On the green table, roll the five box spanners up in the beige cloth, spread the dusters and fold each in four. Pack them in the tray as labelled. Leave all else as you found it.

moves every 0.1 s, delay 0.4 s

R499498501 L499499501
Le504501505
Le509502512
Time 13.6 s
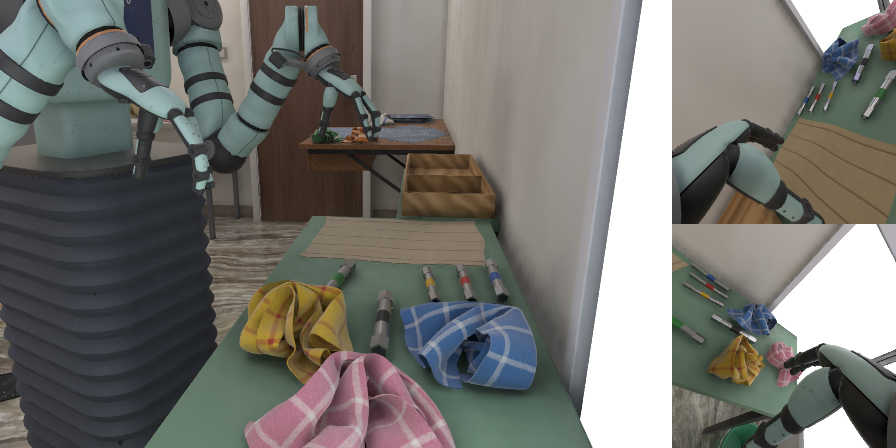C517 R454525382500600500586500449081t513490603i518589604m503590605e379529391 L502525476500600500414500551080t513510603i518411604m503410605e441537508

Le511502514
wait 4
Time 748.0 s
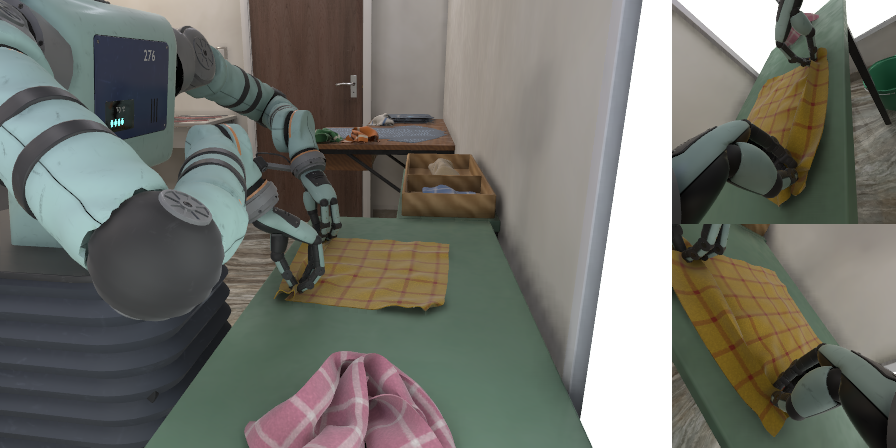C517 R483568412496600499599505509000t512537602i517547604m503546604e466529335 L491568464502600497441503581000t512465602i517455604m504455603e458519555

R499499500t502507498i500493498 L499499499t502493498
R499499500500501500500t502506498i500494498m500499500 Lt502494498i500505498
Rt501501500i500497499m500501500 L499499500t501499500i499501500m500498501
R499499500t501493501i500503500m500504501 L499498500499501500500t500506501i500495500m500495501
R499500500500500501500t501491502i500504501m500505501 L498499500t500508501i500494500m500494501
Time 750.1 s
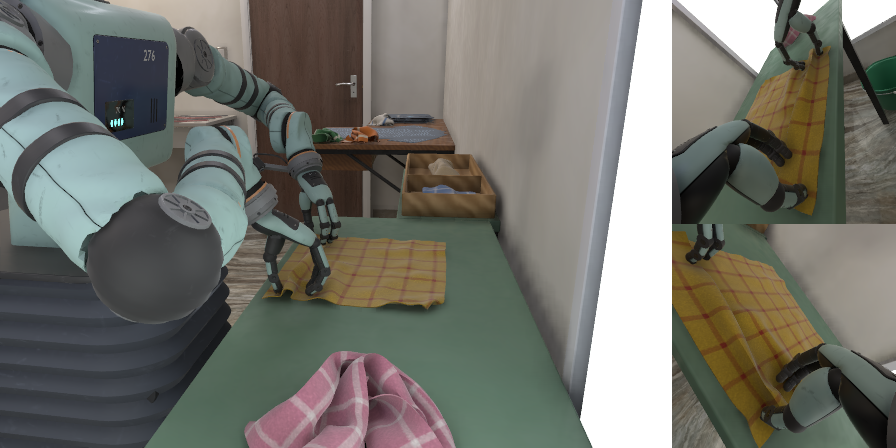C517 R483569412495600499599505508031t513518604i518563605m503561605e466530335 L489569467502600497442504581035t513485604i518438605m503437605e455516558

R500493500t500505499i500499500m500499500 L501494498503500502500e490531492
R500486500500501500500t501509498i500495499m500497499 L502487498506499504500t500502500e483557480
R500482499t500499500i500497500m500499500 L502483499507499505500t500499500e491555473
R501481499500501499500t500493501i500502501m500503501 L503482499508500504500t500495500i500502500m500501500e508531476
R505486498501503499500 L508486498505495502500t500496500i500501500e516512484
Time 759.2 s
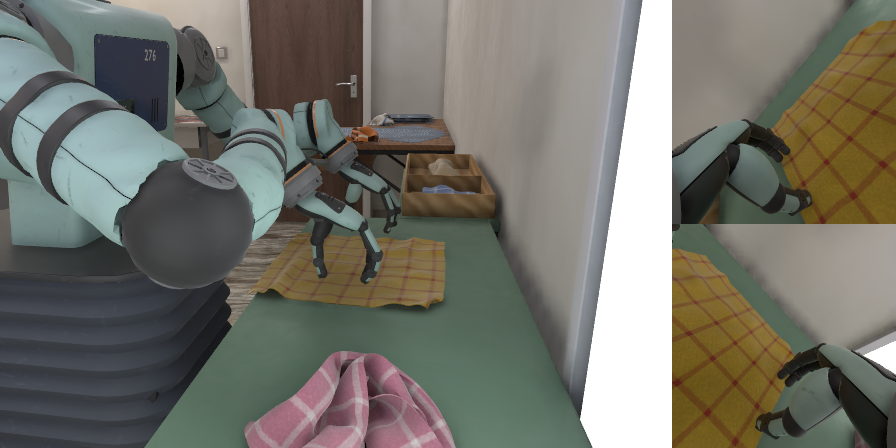C517 R500563408502600500598498480046t513510605i518568606m503568606e471524338 L512564464502600500402502521046t513490604i518432605m504431605e463543536

Le519462505
hold
L499498500
hold
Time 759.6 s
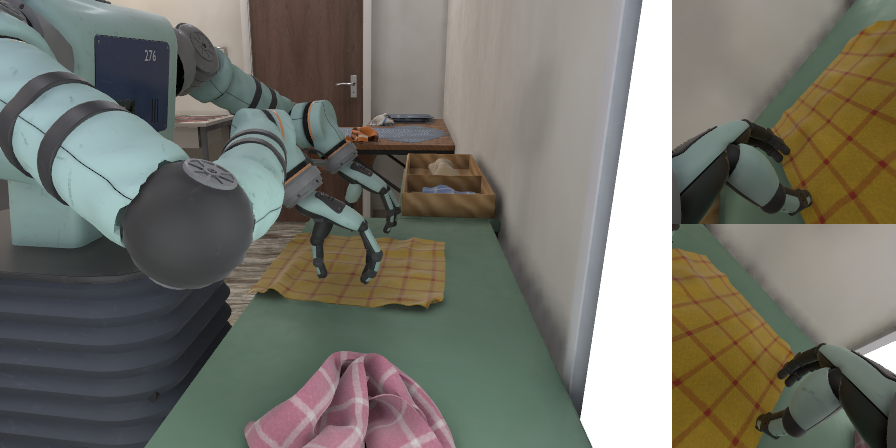C517 R500563408502600500598498480046t513510605i518568606m503568606e471524338 L512564464502600500402502521046t513490604i518432605m504431605e474522543

L499498500
hold
R498504500 L499502499
R498510501500501500500 L498507499
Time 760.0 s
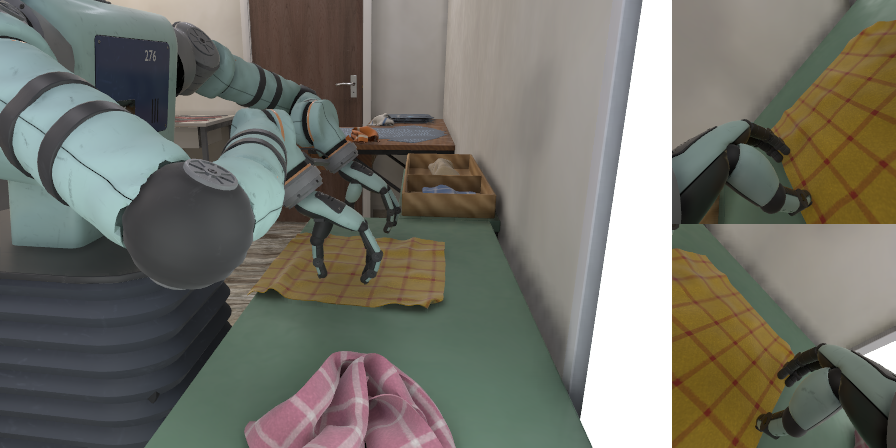C517 R500563408502600500598498480046t513510605i518568606m503568606e471524338 L512564464501600500402501521046t513490604i518432605m504431605e476517544

R498512502500502500500 L498509500
R497513502 L499509500500500499500
R497508501500501500500 L499506499
hold
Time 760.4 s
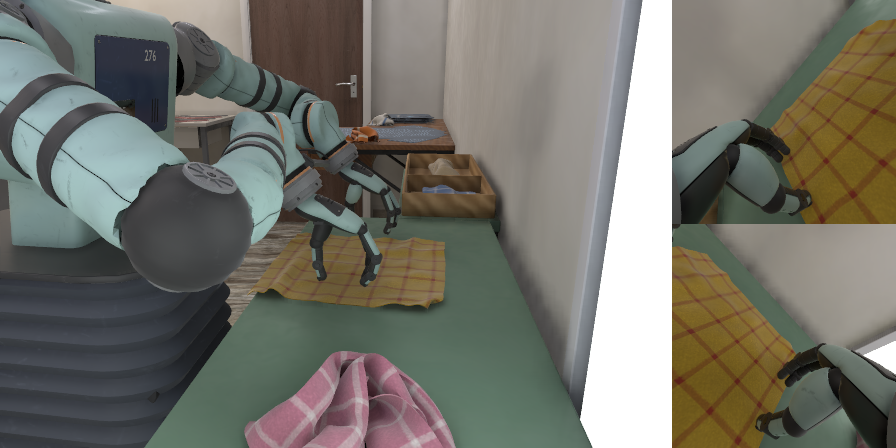C517 R500565409502600500598498480046t513510605i518568606m503568606e470526339 L512566464501600500402501521046t513490604i518432605m504431605e476518543

hold
hold
R499499500 L499499500
R499500500 L499500500
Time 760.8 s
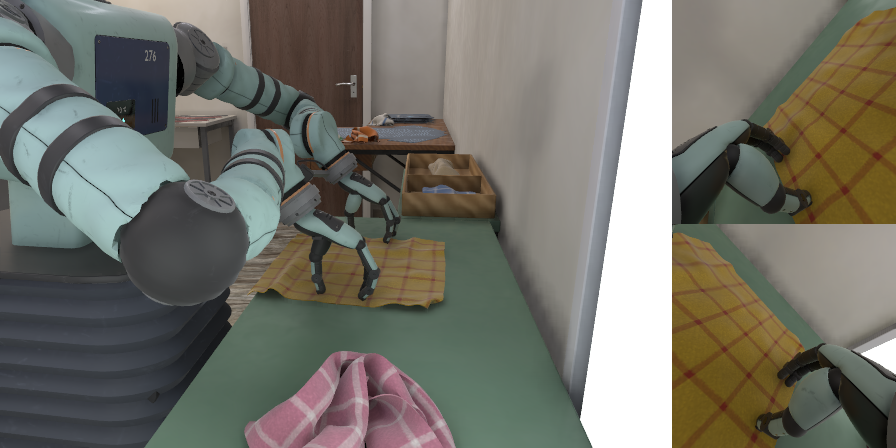C517 R499569409502600500598498478046t513510605i518568606m503568606e469528340 L512569464502600500402502521046t513490604i518432605m504431605e475520543

L499501500
L499501499
R499500499
Rt500502500i500499500m500498500 L499501500t500498500i500502500m500502500
R499501500t500505500i500497500 Lt501495500i500503500
Rt500510499i500494499m500497499 Lt501488499i500508499m500504499
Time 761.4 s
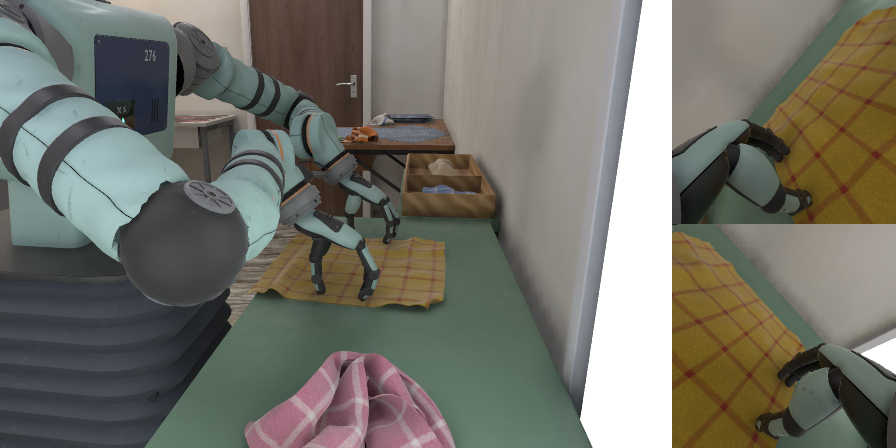C517 R499569409502600500598498478046t513510605i518568606m503568605e469528340 L512569464502600500402502521045t513490604i518432605m504431605e475521543

R500500499t501514498i499493499m500496499 Lt501483498i500510499m500505499
R500500499t501512498i499494499m500495499 Lt501484498i500509499m500506499
Rt501509499i500495500m500495500 Lt501491499m500505500
Rt500503500i500497500 L500500499t500498500m500504500
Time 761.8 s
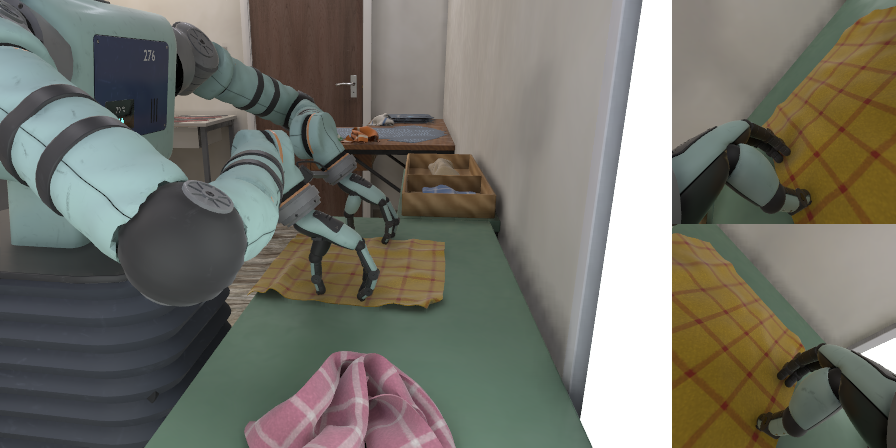C517 R499569409502600500598498478041t512513604i518565605m503567605e469529340 L512569464502600500402502521039t513487604i518435605m504433605e475521543

R499500500t500499501i500499500 Lt500502501
Rm500498500 Lt500503501i500500501m500502501
L499501500i500499501
Rt499497501 Lt500504501
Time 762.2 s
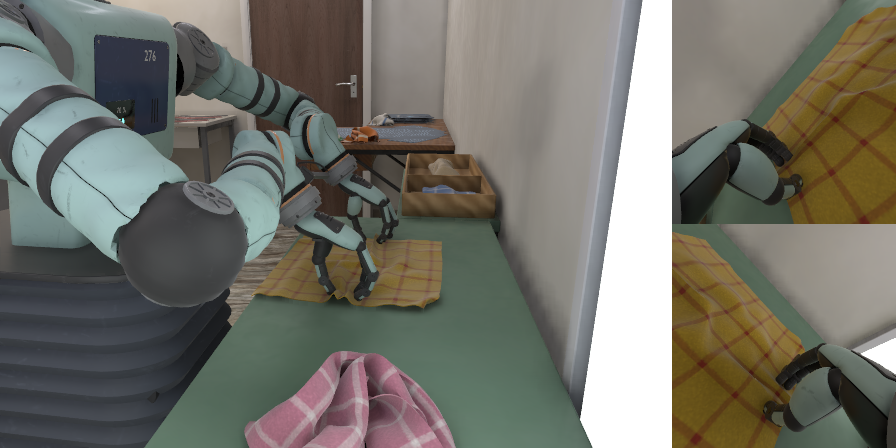C517 R499569409502600500598498478023t514524603i517558605m503561605e469529340 L512570464502600500402502521018t513473603i518444604m504440604e475521543

R499501500 Lm500501500
Rm500500501
Rt500496501i500501501 L499501500t499504501i500498500
R499501499t500494501i500503501m500502501 Lt499507501i500496500m500498500
Rt500493501i500504500m500503500 Lt499509501i500494500m500496500
R499500500t499493501 Lt499510502m500496501
Rt499492501m500503500 L499500499t500510502m500497501
Rt499494501i500499501m500500501 Li500501501m500500501
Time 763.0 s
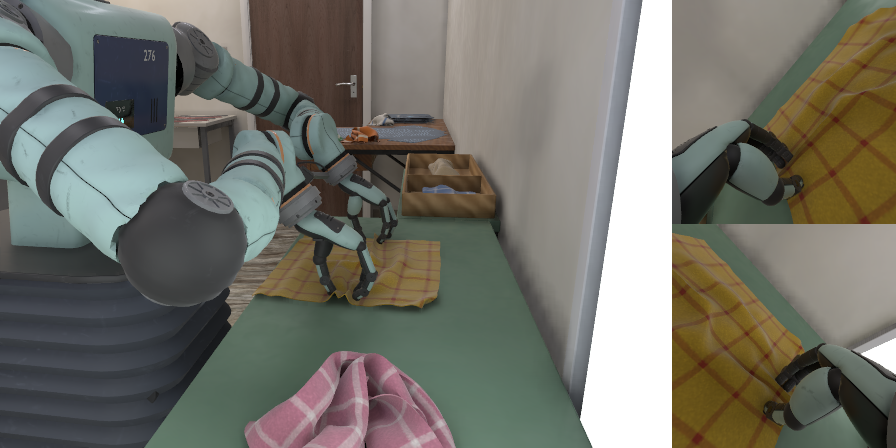C517 R500569409502600500598498478024t513523604i517559605m503560605e469528340 L512570464502600500402502521020t513475603i518443605m504441605e475521543

L499501500t500507501
Rt500501500i500499500 Li500501500m500501500
Rt501508499i500496499m500498499 Lm500501500
Rt501511498i500495499m500497499 Lt500502501i500502500m500502500
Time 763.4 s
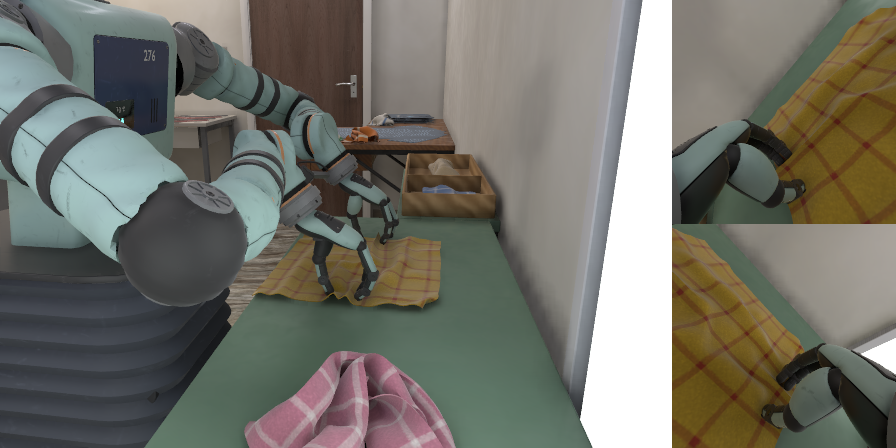C517 R500569409501600500598499478031t513519604i517562605m503562605e469528340 L512569464502600500402502521030t513481604i518438605m504438605e475521543

R499501499t501515496i500492498m500495498 L499501500t500496499i500504499m500502499
Rt501514496i500492498m500495499 Lt501488497i500508498m500504498
Rt500506499i500496499 Lt501482495i500511497m500506498
Rt500499501i500500501m500499501 Lt501486496i500507498m500504499
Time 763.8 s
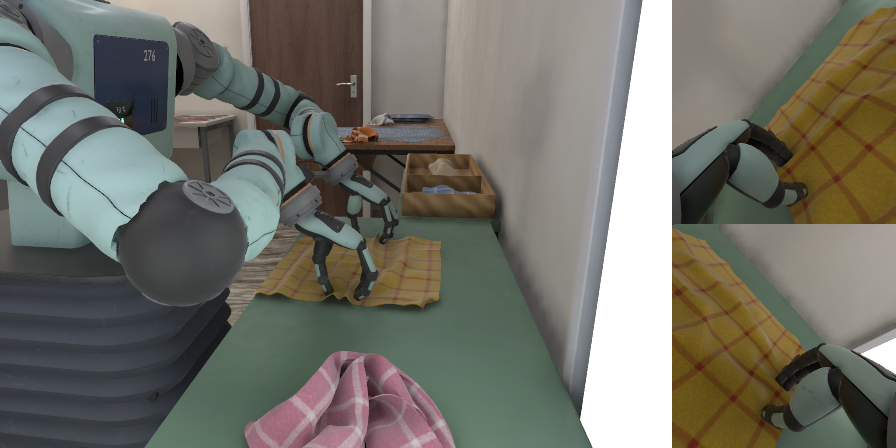C517 R499569409502600500598498478020t513526603i517558605m503560604e469529340 L512569464502600500402502521029t513481605i518440605m504439605e475521543

R499500500t499495502i500502501 Lt500495499i500503500
Rt499495502 L499499499t500503502i500499501m500501501
L499500499t500505502i500498501m500500501
Rt500497501i500502501 Li500498501
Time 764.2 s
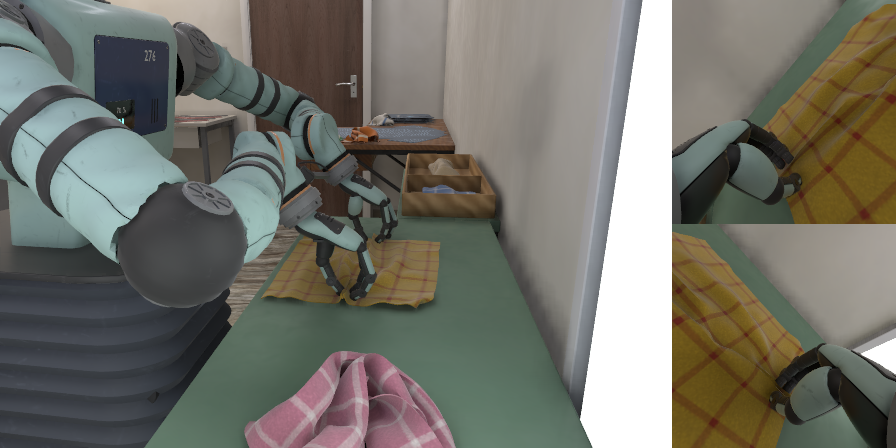C517 R500570409502600500598498478008t514533602i517552604m503556604e469529340 L512570464502600500402502521007t514467601i518450603m504444603e475521543

Rt500496501i500503501 L499501500t500504501m500500501
hold
Rt500496501 Lt499504502i500498501
R500501500t500494502m500501501 Lt499506502i500497501m500499501
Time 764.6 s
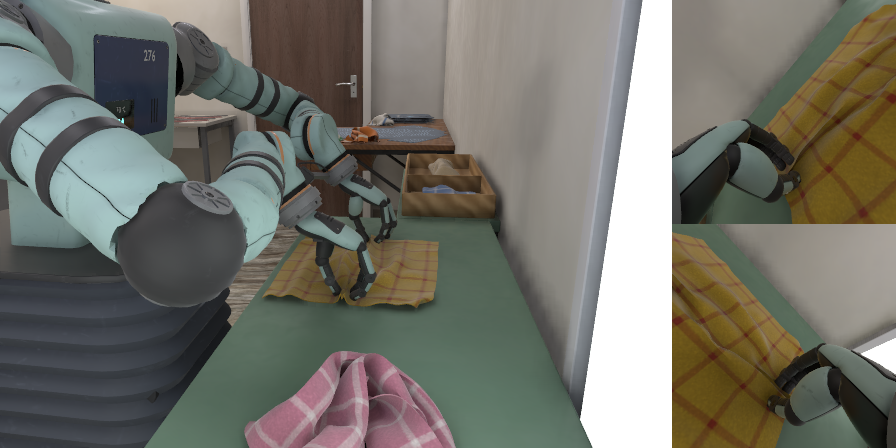C517 R500569409502600500598498478012t513530603i517554604m503556604e469529340 L512570464502600500402502521011t514470603i518448604m504445604e475521543

Rt500493502 Lt499507502i500496501m500498501
Rt500493501 Li500496501
Rt500492501i501502501 Lt499508502i500496501
Rt500492501 Lt499509502i500496501
Rt500495502i501501501 L500502500t499505501i500499500
Rt500499501i500499500 L500502500t500502500i500501499
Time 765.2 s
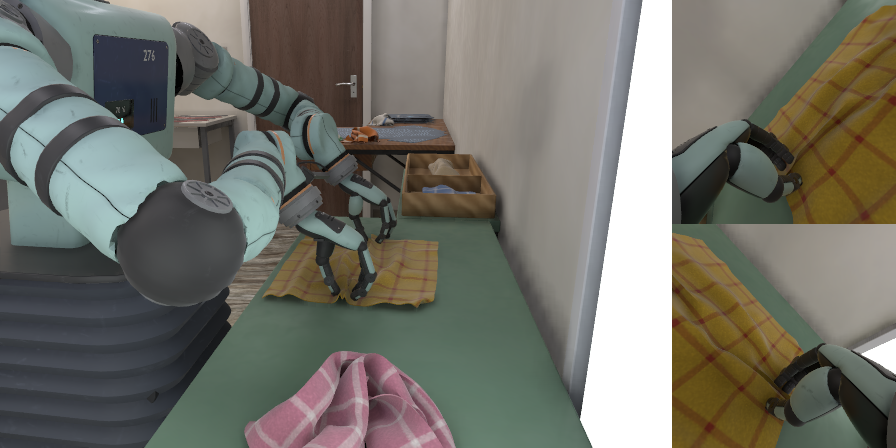C517 R500569409502600500598498478015t513528604i517555605m503556605e469528340 L512569464502600500402502521014t513472603i518446605m504445605e475521543

R499501500t500506499i500495499m500498500 L499501500t500495499i500505499m500502500
R499501500t501512497i499491498m500495499 Lt501489497i500508498m500504499
Rt501514495i499491497m500495498 L499500500t501487497i500508498
R499499500i500493498m500496499 Lt501491497i500506498m500503499
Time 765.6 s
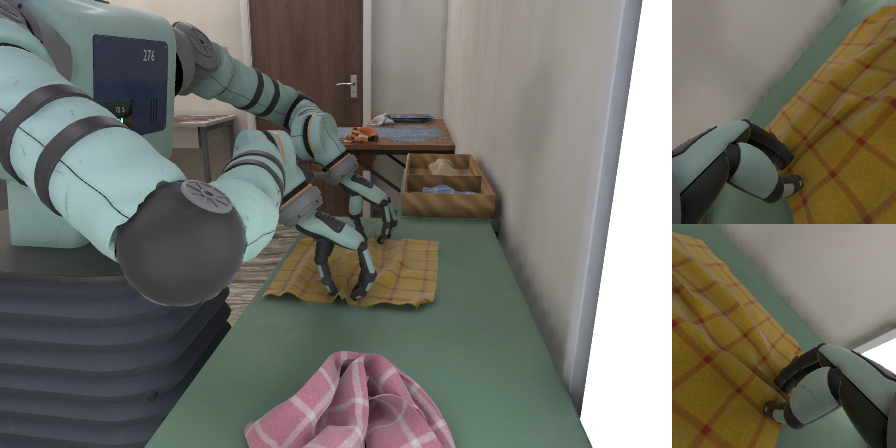C517 R500569409502600500598498478018t513525604i518555606m503556605e469528340 L512569464502600500402502521016t513473604i518445605m504444605e475521543

R498499500t501506498m500497500 Lt500495498i500504499m500503500
L499500499t500495498i500505499
Rt500506498 Lm500502500
R499500499t500507498i499495498m500498499 Lt500494498m500502500
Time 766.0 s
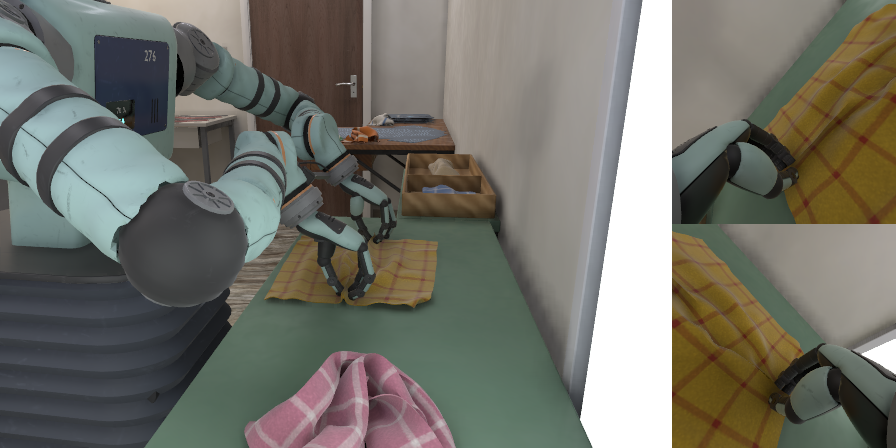C517 R500570409502600500598498478002t514535601i517548604m503551604e469529340 L513570464502600500402502521001t514464602i518452603m504448604e475521543

Rt500506498 Li499505499
R499501500t500505499i500496499m500498500
Lm500502500
R499500499t500507497i500494498 L499501500t501492497i500506498
Rt500508497i499493498m500497499 Lm500502499
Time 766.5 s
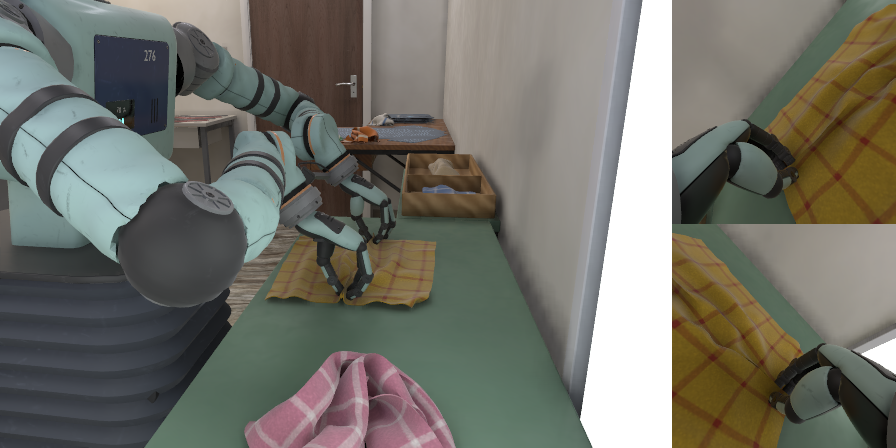C517 R500570409502600500598498478002t514535602i518548604m503550604e469529340 L513570464502600500402502521000t513464602i517452604m504450604e475521543

Lm500502499
hold
Rt501509497
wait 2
Ri500493497m501497499 L499500500501500504500
L499499500502500507500
L499499500502500507500t500494498i499505498m500501500
Rm500497499 L499498500502500507500t500495499i500504499
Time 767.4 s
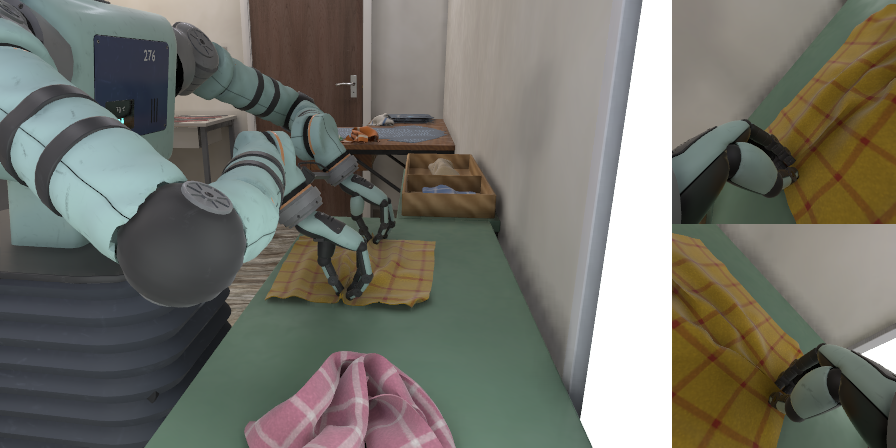C517 R500569409502600500598498478001t513535603i517548604m503549604e469529340 L513570464502600499402502521000t514464602i518453604m504451604e475521543

L499498500502500507500t500498499i500502499
L499497500501500506500t500505501i500498500m500498501
L498497500501500505500t499510502i500495501m500496501
L498498500501500503500t499510502i500495501
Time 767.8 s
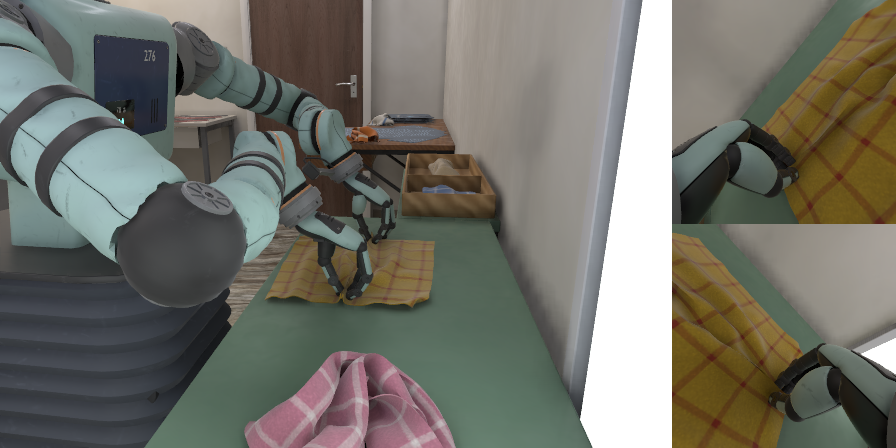C517 R500569409502600500598498478001t514535603i517548604m504549604e469529340 L512569465492600502403492521000t513464602i517452604m504451604e477519542

L498498500500500502500t499509501i500494501m500495500
L498498500500499502500t500504500i500497500m500497500
L498498500501499503500t500505500i500495500m500495500
L497498500t500502500m500498500
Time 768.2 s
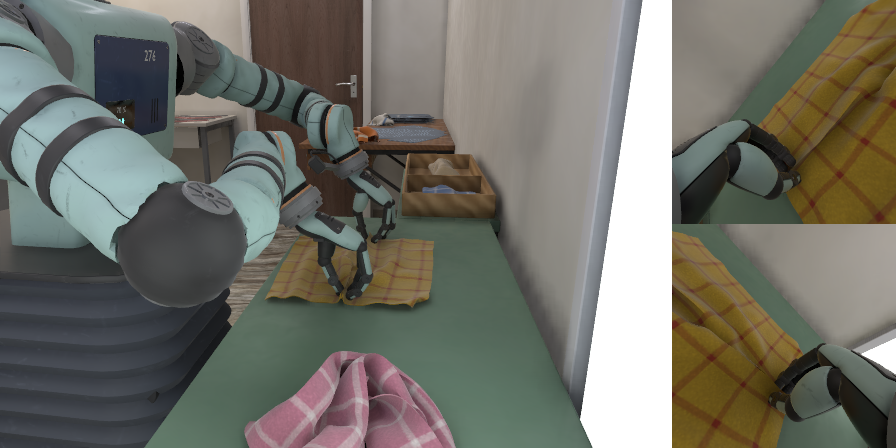C517 R500569409502600500598498478001t514535603i517548604m504549604e469529340 L511569465484599504404484521013t513473604i518448605m504447605e479517541

L497498499500501502500t500504500i500495500m500496500
L498498499500501502500i500496500
hold
L499499500i500498500
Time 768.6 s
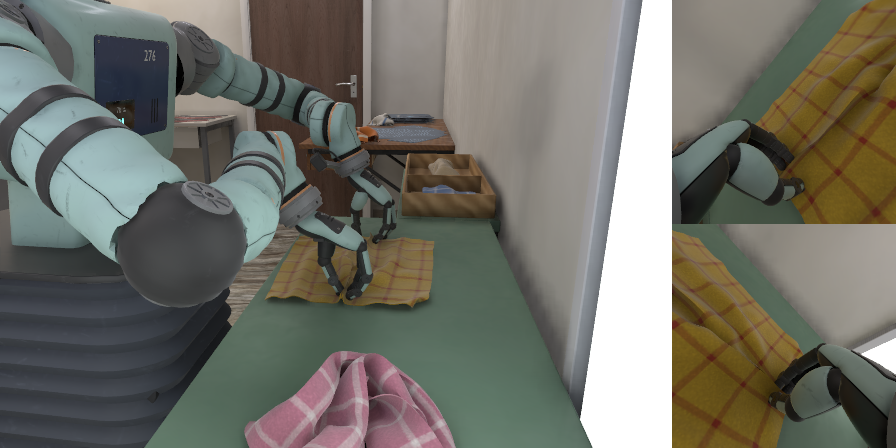C517 R500569409502600500598498478001t514535603i517548604m504549604e469529340 L510569465481598504404480520022t512478604i518443605m504443605e480516541

hold
hold
L498499499500500496500i500500501
L498499499499499491500t501496500i500501500m500501500
L498500500498499489500t500499500i500501500
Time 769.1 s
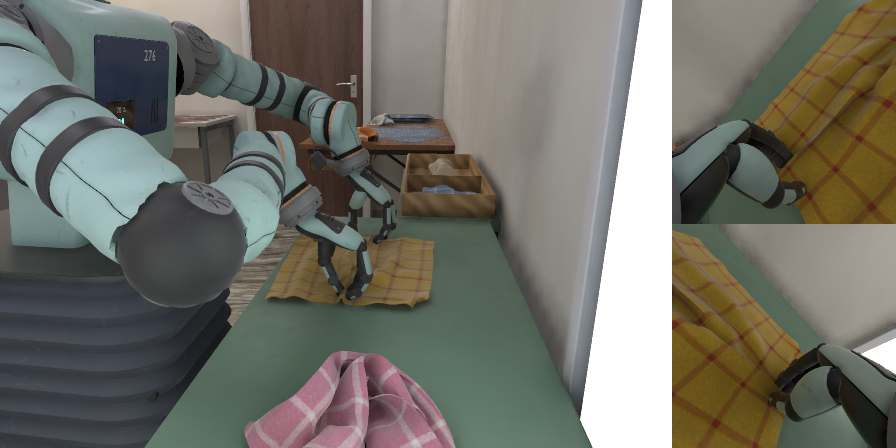C517 R500569409502600500598498478001t514535603i517548604m504549604e469529340 L510568465479598504404479521027t512480604i518440605m504441605e480516541

L498500500497500488500t500497499i500502499
L498500500497500489500t501493499i500505499m500502500
L498500500498500490500t500499500i500501500m500499500
L498500499499500493500t500496500i500503500m500501500
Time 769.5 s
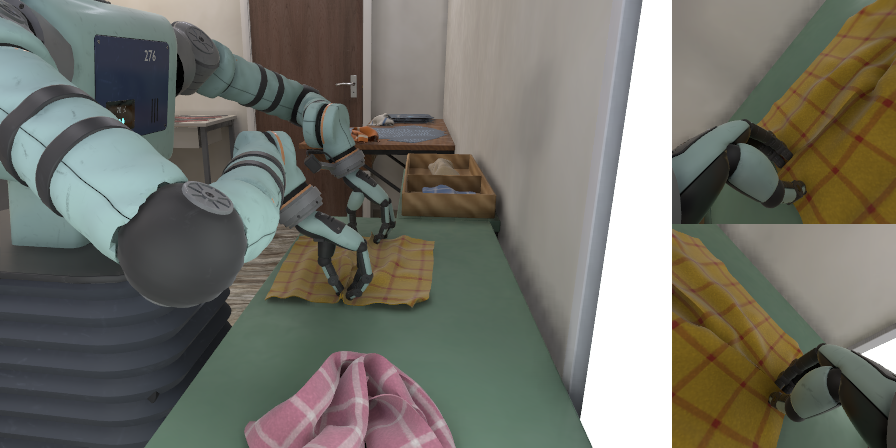C517 R500569409502600500598498478001t514535603i517548604m504549604e469529340 L510569465490599503403490520025t513478604i518441605m504441605e478518542

L499499499t500504501i500499501
hold
hold
Li500499500
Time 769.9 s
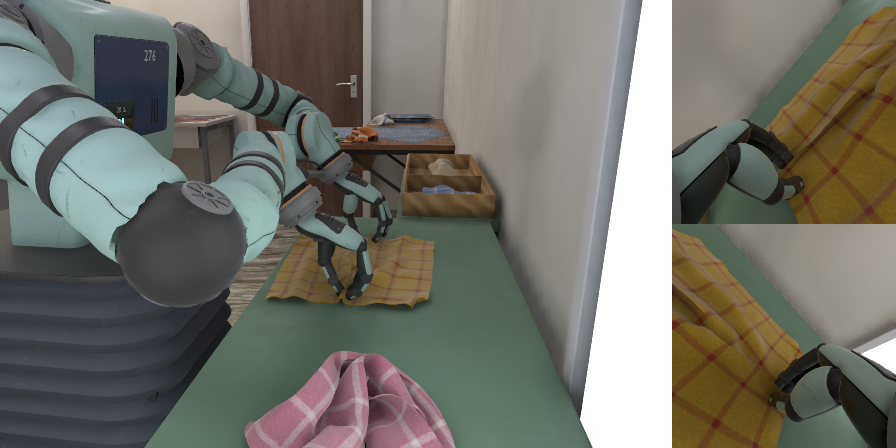C517 R500569409502600500598498478001t514535603i517548604m504549604e469529340 L510569465505600499402505520020t513475604i518444605m504442605e474521544

L499500500
L499501500t500502500
L499502500
L499502500500501500500t499502500
hold
